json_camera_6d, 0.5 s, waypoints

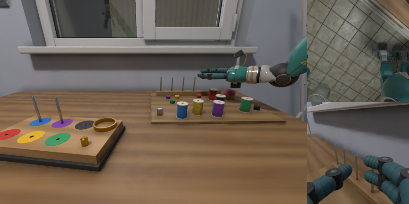R 202 -110 548, -79 -13 60, 61 -28 74, 15, tips 0 -17 145, 12 16 147, -12 16 147. L -467 -244 -171, 0 94 34, 83 -19 53, 126, tips 0 75 145, 12 -74 147, -12 -74 147. Base. Head -34 20. Camera 192, 0 -94 -34
{"right": {"position": [0.202, -0.110, 0.548], "rotation": [-0.074, -0.952, -0.297, 0.613, -0.278, 0.740], "gripper": 0.015, "thumb": [0.000, -0.017, 0.145], "index": [0.012, 0.016, 0.147], "middle": [-0.012, 0.016, 0.147]}, "left": {"position": [-0.467, -0.244, -0.171], "rotation": [-0.559, -0.281, 0.780, 0.829, -0.190, 0.526], "gripper": 0.126, "thumb": [0.000, 0.075, 0.145], "index": [0.012, -0.074, 0.147], "middle": [-0.012, -0.074, 0.147]}, "base": [0.000, 0.000, 0.000], "head": [-0.593, 0.347]}

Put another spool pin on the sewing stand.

{"right": {"position": [0.210, -0.108, 0.578], "rotation": [-0.074, -0.952, -0.298, 0.616, -0.278, 0.737], "gripper": 0.015, "thumb": [0.000, -0.017, 0.145], "index": [0.012, 0.015, 0.147], "middle": [-0.012, 0.016, 0.147]}, "left": {"position": [-0.467, -0.244, -0.171], "rotation": [-0.559, -0.281, 0.780, 0.829, -0.190, 0.526], "gripper": 0.126, "thumb": [0.000, 0.075, 0.145], "index": [0.012, -0.074, 0.147], "middle": [-0.012, -0.074, 0.147]}, "base": [0.000, 0.000, 0.000], "head": [-0.591, 0.347]}
